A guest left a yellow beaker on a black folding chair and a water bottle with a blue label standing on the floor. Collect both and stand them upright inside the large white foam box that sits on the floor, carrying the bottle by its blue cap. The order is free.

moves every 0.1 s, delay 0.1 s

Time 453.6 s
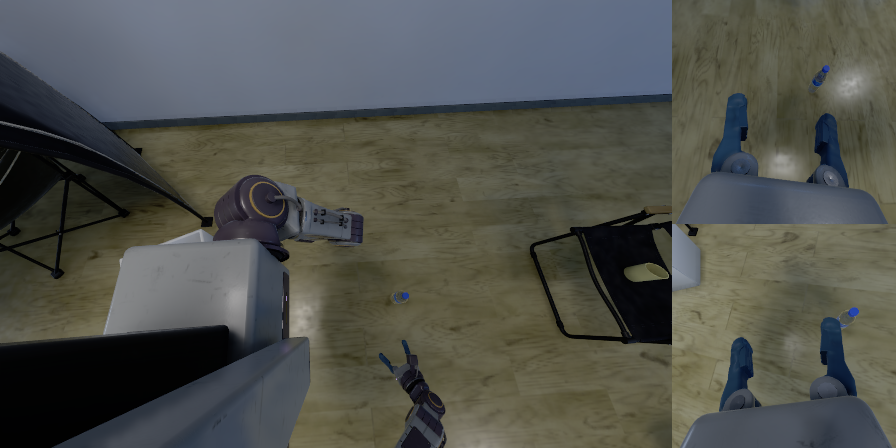C569 R548719225470569566590497544072e523632181 L505713326579561500490512401072e508638301

hold
B502499502
B507496507
B515491515
B523486523
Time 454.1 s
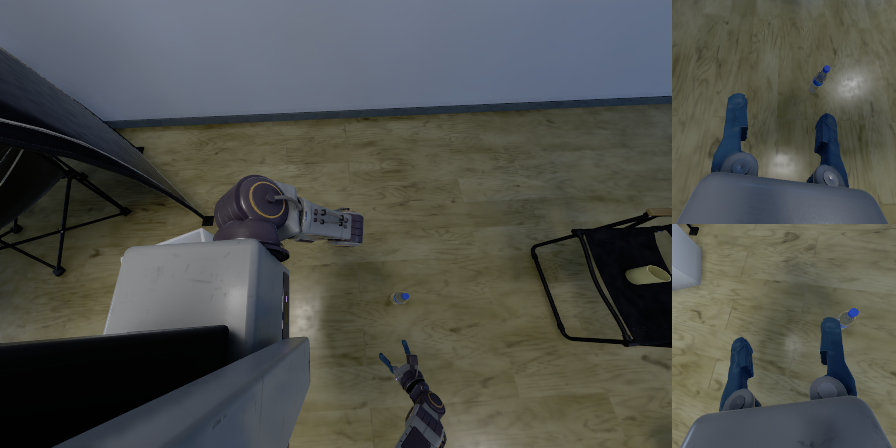C569 R548719225470569566590497544072e522632181 L505713326579562500490513401072e508638301

B530482530
B536479536
B542476541
B548473546
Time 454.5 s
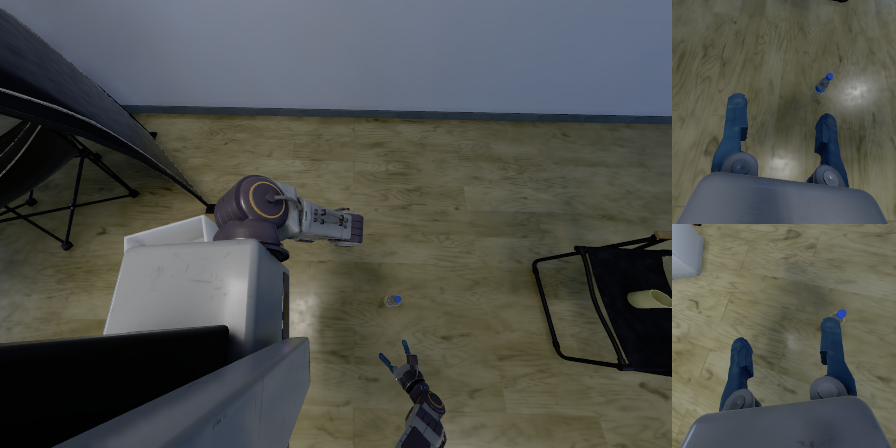C569 R548719225470569566590497544072e520632181 L505713326579562500490512401072e507638301

B552471551
B556469555
B559468558
B560467560
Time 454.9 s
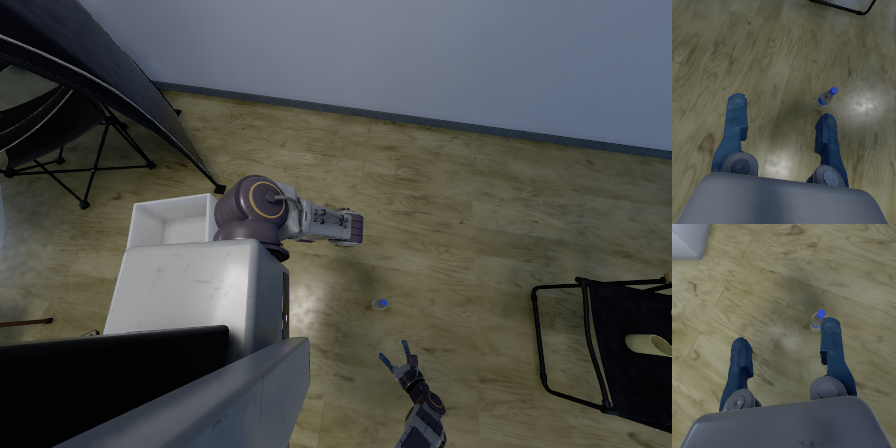C569 R548719225470569566590497544072e518632181 L505713326579561500490512401072e506638302

B561466560
B561466560
B560467559
B558469557
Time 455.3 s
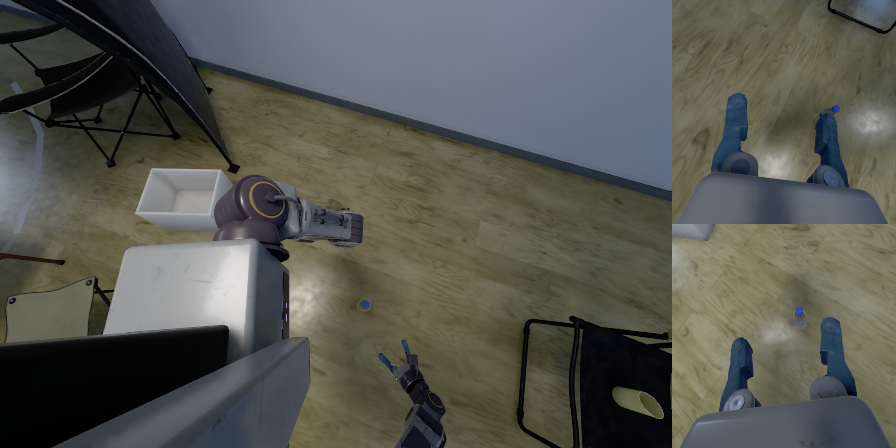C569 R548719225470569566590497544072e518632181 L505713326579561500490512401072e506638302

B555470554
B551472550
B545474545
B540477540
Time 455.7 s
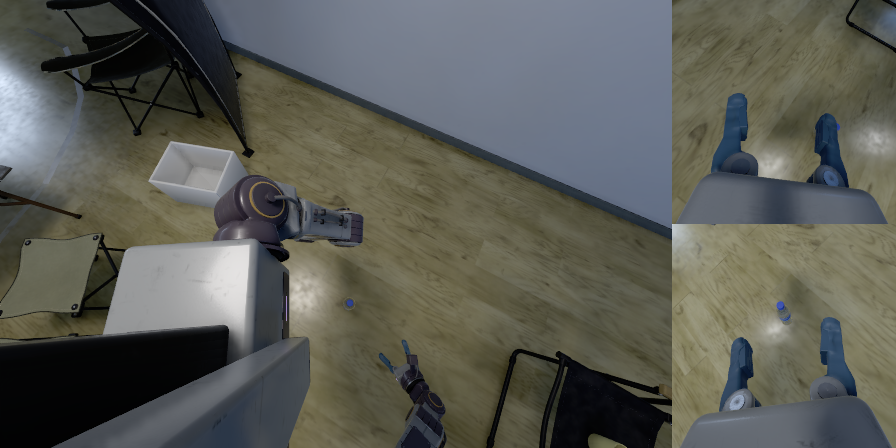C569 R548719225470569566590497544072e519632181 L506713326579561500490512401072e506638302

B534480534
B527484527
B520488520
B513492513
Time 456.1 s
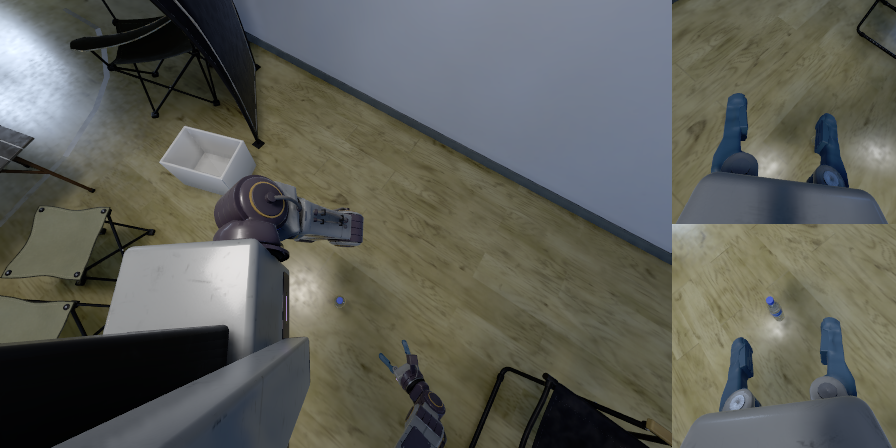C569 R548719225470569566590497544072e521632181 L506713326579561500490512401072e507638301

B506496506
B502496504
B502490509
B506481517
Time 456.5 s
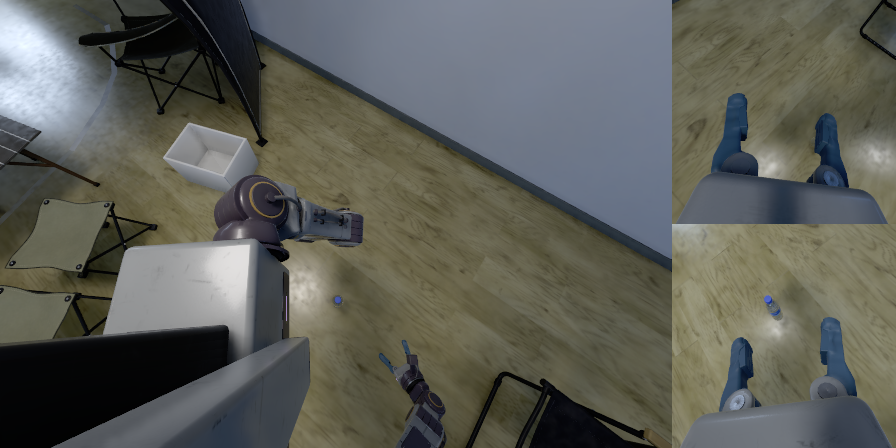C569 R548719225470569566590497544072e522632181 L505713326579562500490513401072e508638301

B509472524
B512465530
B515458537
B517452543
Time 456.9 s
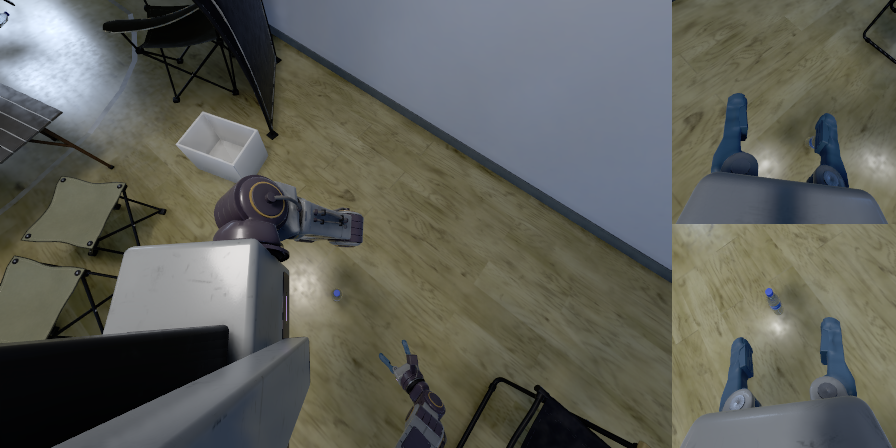C569 R548719225470569566590497544072e521632182 L505713326579561500490512401072e508638302

B519447547
B521443551
B523439555
B524436557
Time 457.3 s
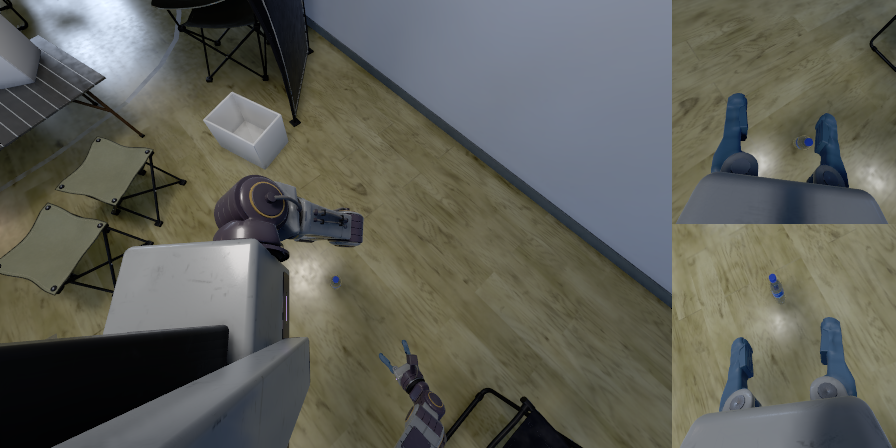C569 R548719225470569566590497544072e520632183 L505713326579561500490512401072e508638303

B524435558
B524434559
B524435559
B524436557
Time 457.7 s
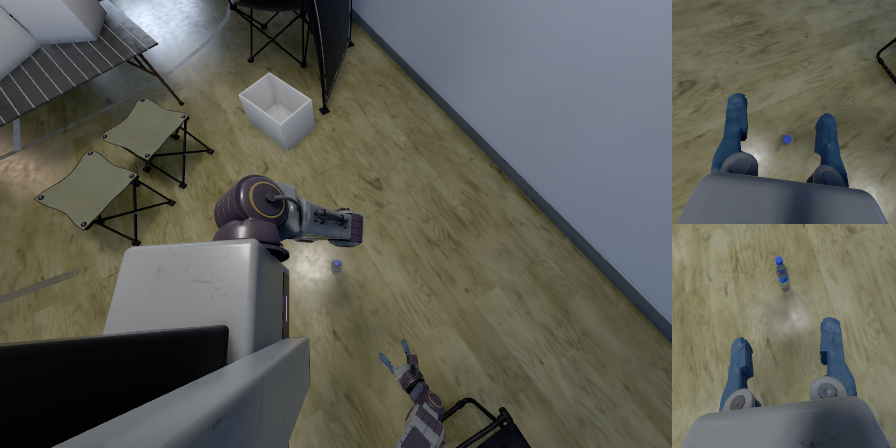C569 R548719225470569566590497544072e520632183 L505713326579561500490512401072e508638303

B523439555
B521442552
B519447548
B517452543
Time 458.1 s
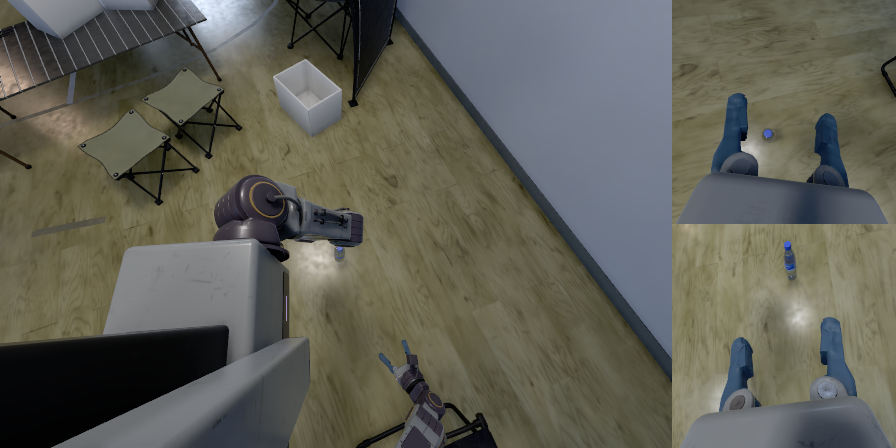C569 R548719225470569566590497544072e520632183 L505713326579561500490512401072e508638303

B515458538
B512464532
B509471525
B507479518
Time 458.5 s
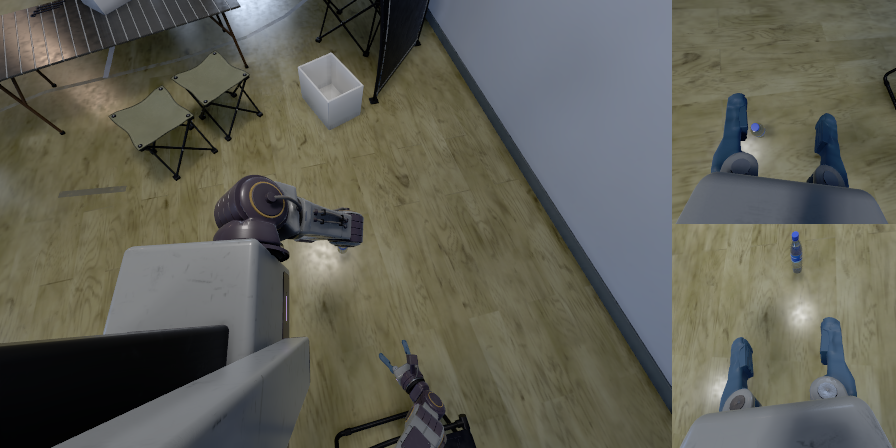C569 R548719225470569566590497544072e521632182 L506713326579561500490512401072e508638302

B504488511
hold
hold
hold
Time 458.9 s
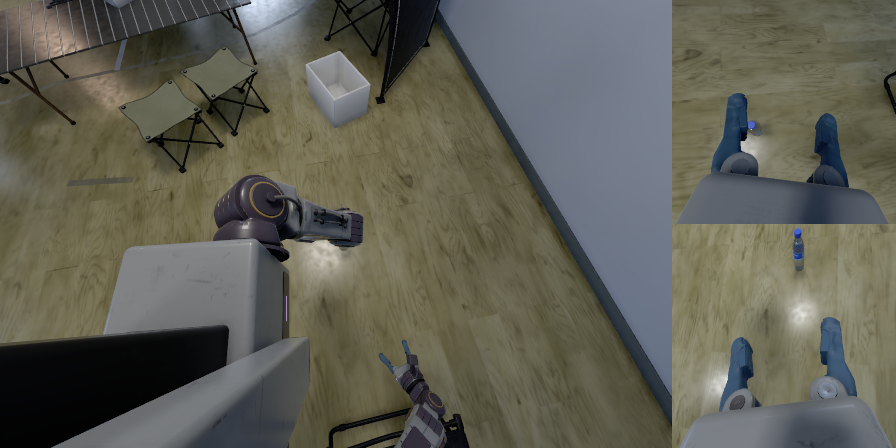C569 R548719225470569566590497544072e523632181 L506713326579561500490513401072e508638301

hold
hold
hold
hold
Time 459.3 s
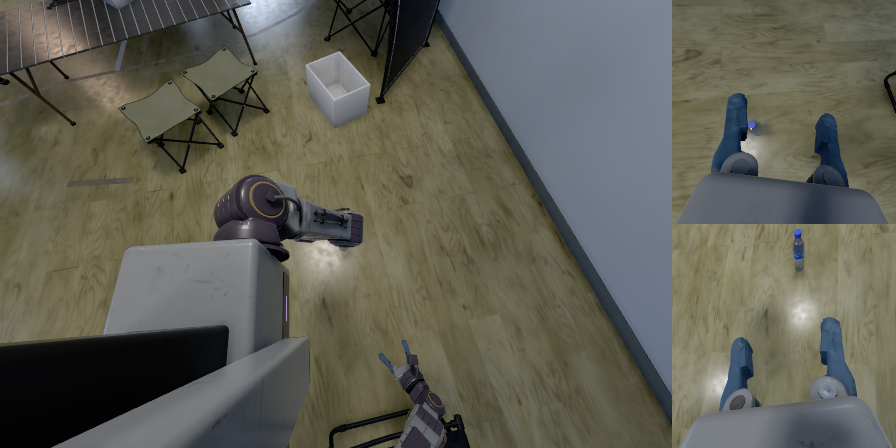C569 R548719225470569566590497544072e522632181 L505713326579561500490512401072e508638301

R501494488496505502472 L500498502499498501492
R502486474491511504500 L501497503498496503500
R504476456486518506500 L503495504496494505500
R504469445483523508500 L503495504495492506500
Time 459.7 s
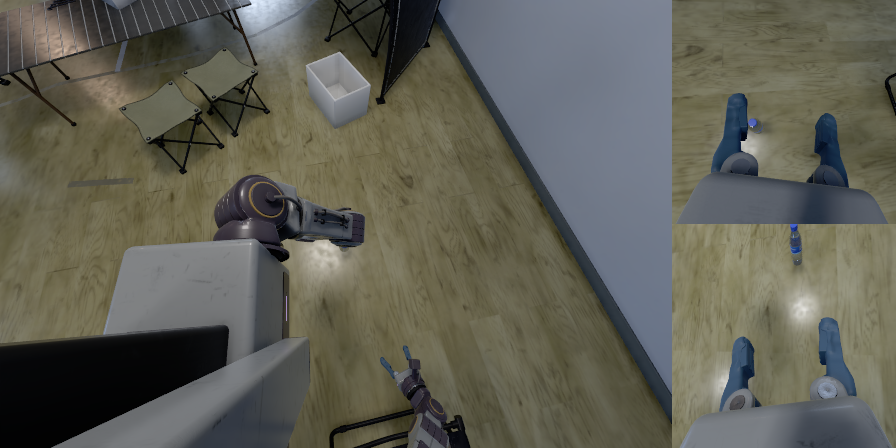C569 R548717220473572564593502537065e527627174 L506712327578563501493511401070e509637301

R503464439482527509500 L502493507494489507500
R502463437482529509500 L502492509494487507500
R502462435483531508500 L503490510494486508500
R503463435484532507500 L504490509493485509500
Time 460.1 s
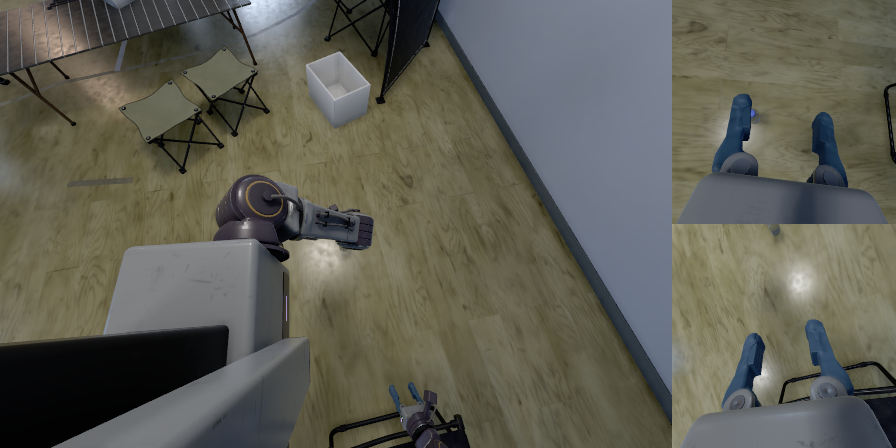C569 R550704198486583554599516502044e531607153 L506710329571570506506503400064e513634298

R503463434485533506500 L503489510493484509500
R503463435486533505500 L503489511493483509500
R503463435487534503500 L503489511494483508500
R503463435488534502500 L503489511495483508500
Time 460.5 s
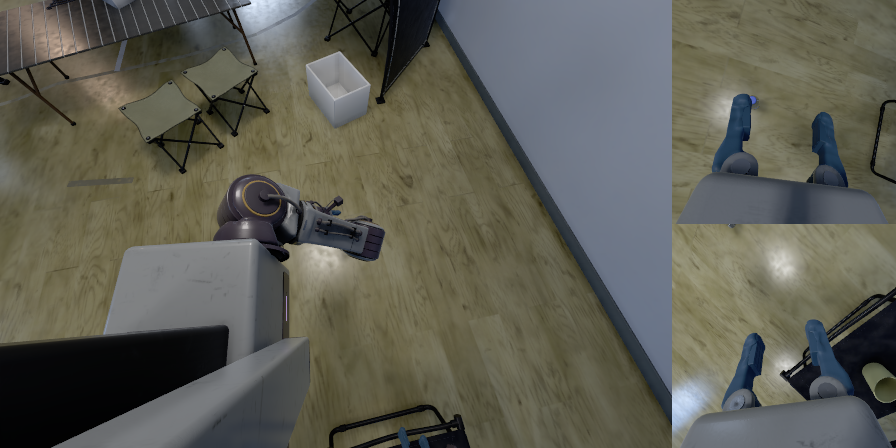C569 R551691175500591541590518460044e523592135 L507706333561578513525496403064e518629291

R503464434489535501500 L503489511496482508500
R503463434490535500500 L503489511496482508500
R504463434491536499500 L504489511497482507500e491500464
R503463434492536498500 L504489511497482507500e499494478
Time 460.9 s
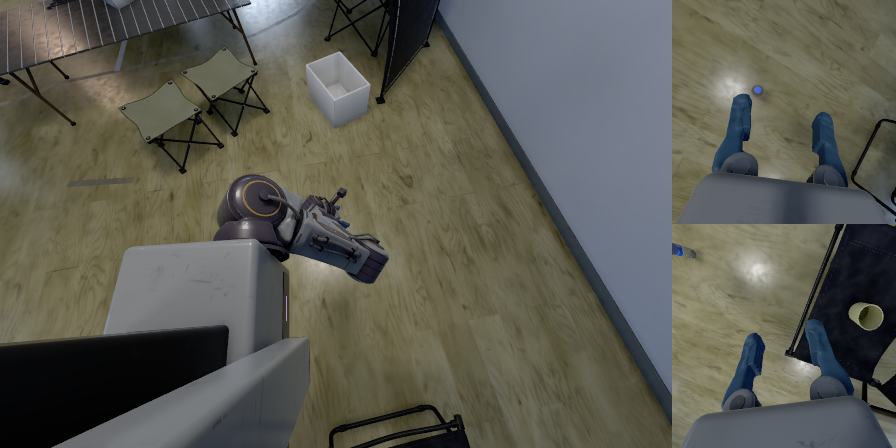C569 R552677151514596525564511424044e507583122 L509702337550585520546494411064e518628279

R503464435494536496500 L504488511497481507500e506489491
R504463436495536494500 L504488510497481507500e509488498
R504463435495536493500 L504489509497482507500e509489501
R503463433496536492500 L503490507498484506500e511487505
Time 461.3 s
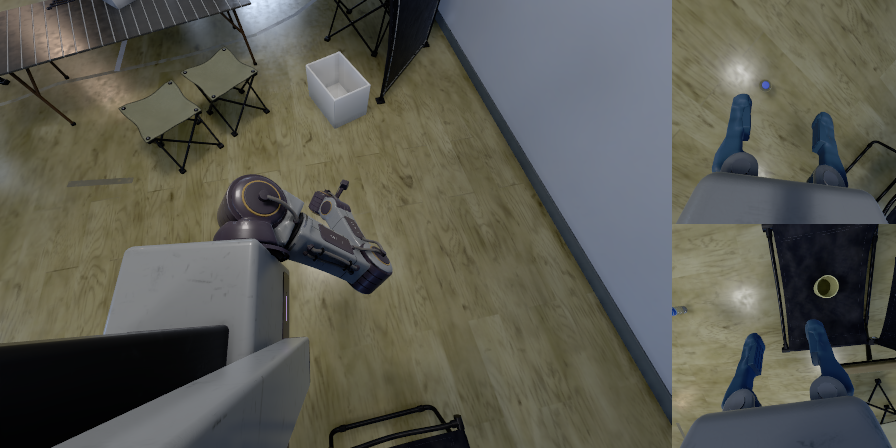C569 R553664128528596509525502403044e488587115 L510698341537589527566495425064e518625274

R503464434497535491500 L502491507498486505500e515483509
R503465437498534490500 L502493507499488504500e516480512
R502469446499529491500 L502494506499490504500e514481511
R501476458499522492500 L502496504499492503500e510485508
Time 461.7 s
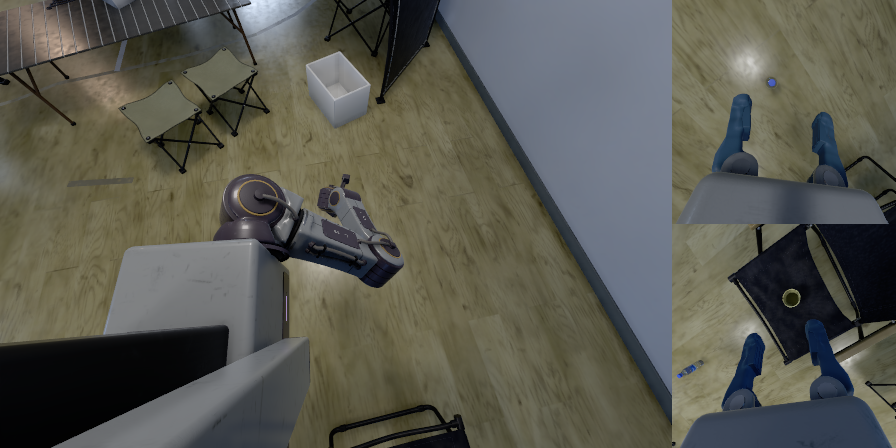C569 R554651105539592493484499401044e479595115 L511694344527591531578498437064e523620277

R501485474499514495500 L501497502500495502500e506490504
L500499501500497501500
R500498496
hold
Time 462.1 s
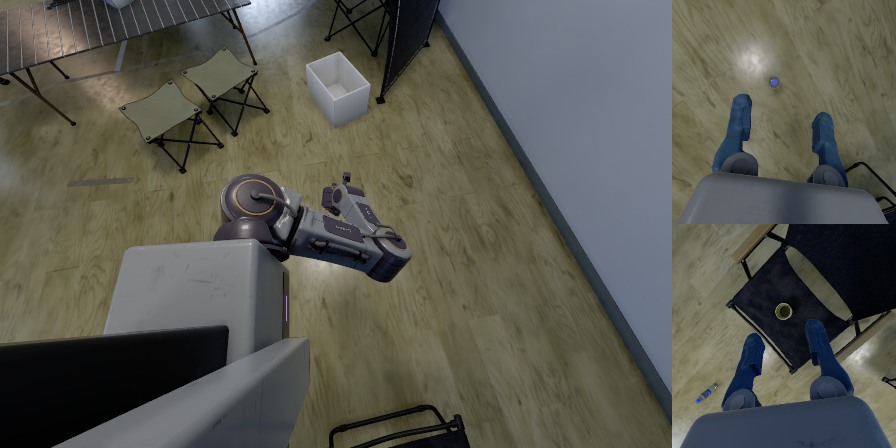C569 R555646096542589486468500405044e477596115 L511694344523592533582500442064e526615279

R500500500500500500500
R500500500
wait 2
R500502500 L500502500
R500505500e499502500 L500505500e500506500
R500509500e499507500 L500509500e500510500
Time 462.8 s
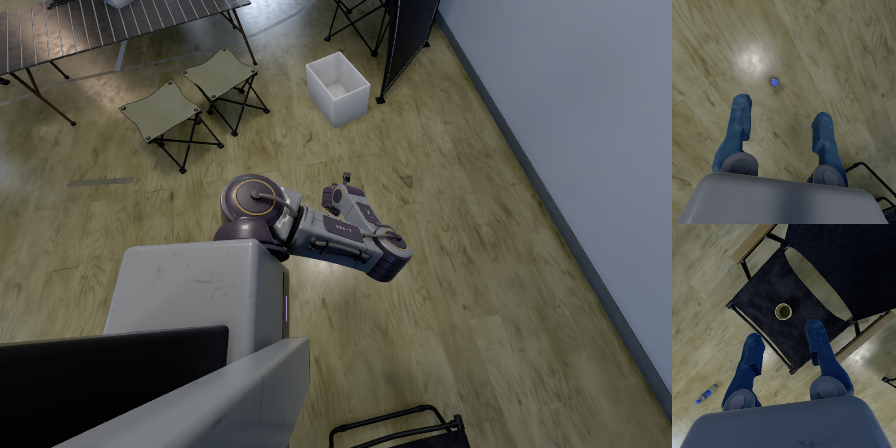C569 R555646096542589486468500405044e477596115 L511694344523592532582500443064e526615279

R500513500e500513500 L500513500e500514500
R500517500e500517500 L500516500e500517500
R500522500e500521500 L500521500e500522500
R500525500e500525500 L500525500e500525500
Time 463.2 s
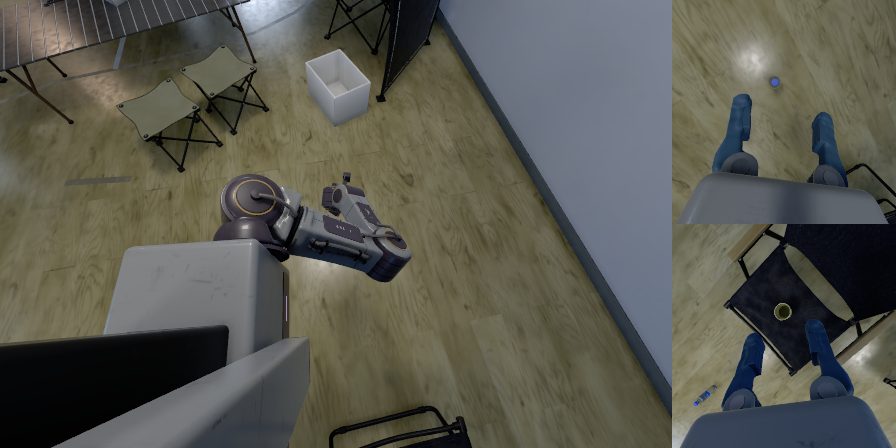C569 R555646096542589486468500405044e477594115 L511694344523592532582500443064e526614279

R500528500e499527500 L500529500e499527500
R500531500e499527500 L500532500e499528501
R500531500e499527500 L500530500e499528500
R499529500e499527500 L500528500e499527500
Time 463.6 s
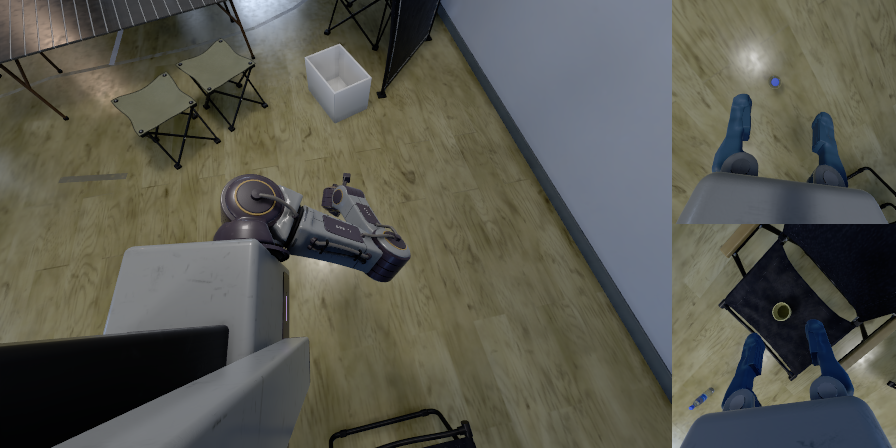C569 R555647096542589486468500405044e477594115 L511695344523592532582500443064e526615279

R500526500e499526500 L500526500e500526500
R500525500e500526500 L500525500e500526500
R500525500e500526500 L500525500e500526500
R500525500e500526500 L500525500e500526500
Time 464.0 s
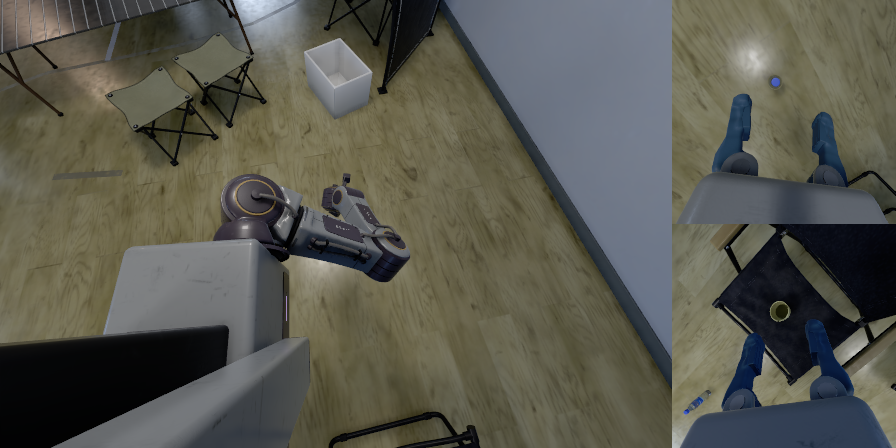C569 R554647096542589486468500405044e477594115 L511695344523592532582500443064e525615279

R500526500e500526500 L500527500e500526500
R500525500e500526500 L500526500e500526500
R500526500e500526500 L500526500e500526500
R500527500e500526500 L500526500e500526500
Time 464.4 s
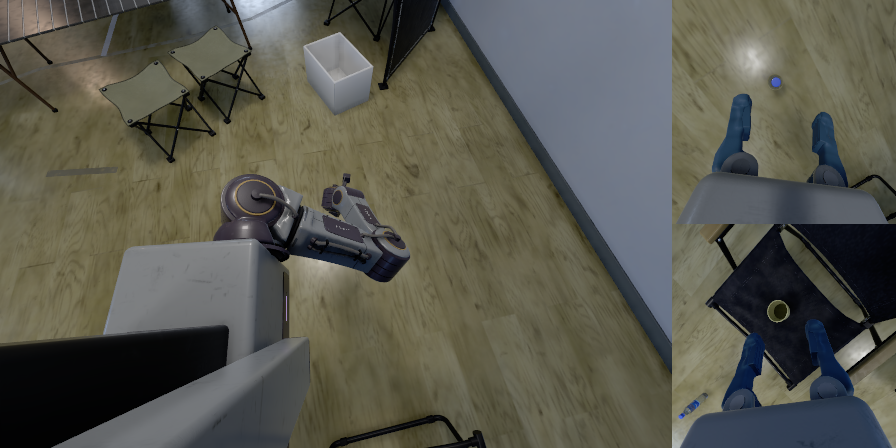C569 R554647096542589486468500405044e477594115 L511695344523592532582500443064e525615279

R500526500e500526500 L500526500e500526500
R500525500e500526500 L500525500e500526500
R500525500e500527500 L500525500e500526500
R500527500e500527500 L500527500e500527500
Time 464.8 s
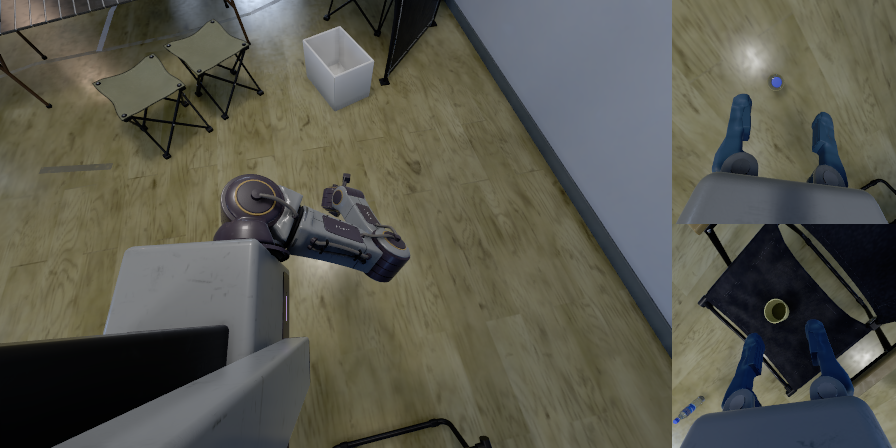C569 R554647096542589486468500405044e477594115 L511695344523592533582500443064e525615279

R500526500e500527500 L500526500e500527500
R500527500e500527500 L500527500e500527500
R500527500e500527500 L500527500e500527500
R500528500e500527500 L500528500e500527500
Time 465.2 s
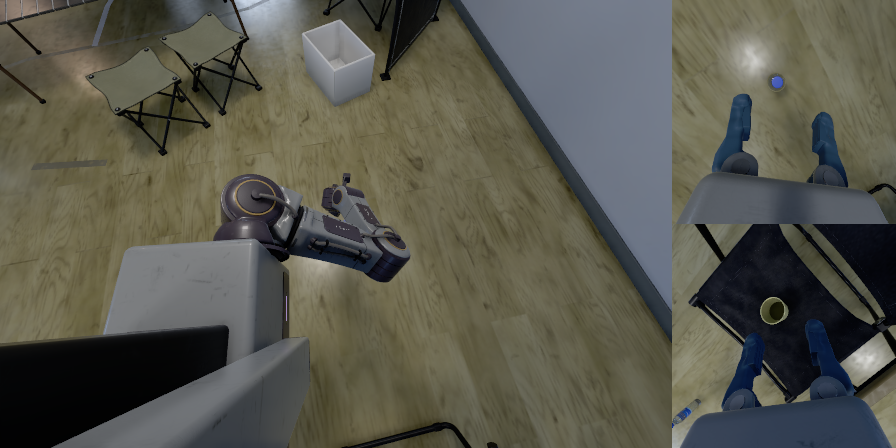C569 R554647096542589486468500405044e477594115 L511695344523592533582500443064e525615279

R500528500e500527500 L500527500e500527500
R500527500e500527500 L500527500e500527500
R500526500e500527500 L500526500e500527500
R501527500e500527500 L500527500e500527500
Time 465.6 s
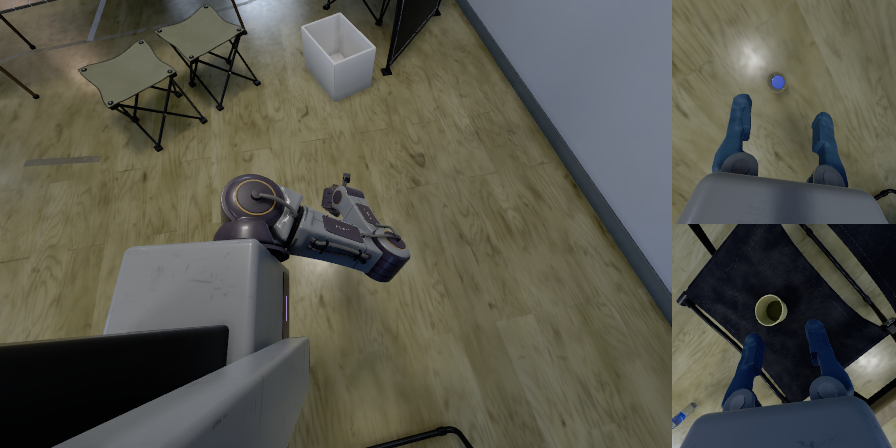C569 R554647096542589486468500405044e477594115 L511695344523592533582500443064e525615279

R501526500e500527500 L500526500e500527500
R500527500e500527500 L500527500e500527500
R500526500e500527500 L500526500e500527500
R499527500e500527500 L500527500e500527500
